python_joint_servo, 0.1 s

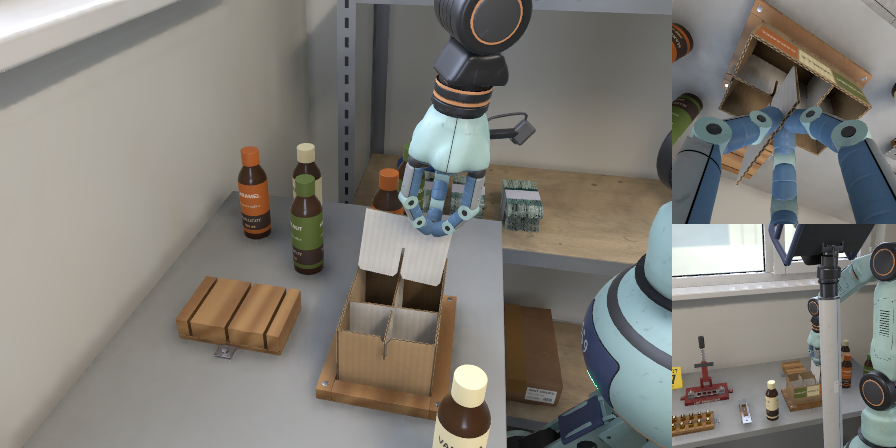R joints -15 -9 130 -7 46 -67, 310 66 1042, 9 -3 -100, 7 100 -2, 0, tips 0 -10 146, 6 4 146, -6 4 146. Torso joints 262. Base. Camera 336 640 1399, 14 -83 -54, -99 -16 -1
arm.servo_j([-0.254, -0.161, 2.271, -0.126, 0.807, -1.166])
arm.gripper.move(0.000)
arm.move_thumb(0.000, -0.010, 0.146)
arm.move_index(0.006, 0.004, 0.146)
arm.move_middle(-0.006, 0.004, 0.146)
torso.move(0.262)
base.move(0.000, 0.000, 0.000)

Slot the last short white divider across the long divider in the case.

arm.servo_j([-0.257, -0.157, 2.281, -0.127, 0.798, -1.161])
arm.move_thumb(0.001, 0.003, 0.139)
arm.move_index(-0.009, -0.005, 0.136)
arm.move_middle(0.006, -0.007, 0.136)
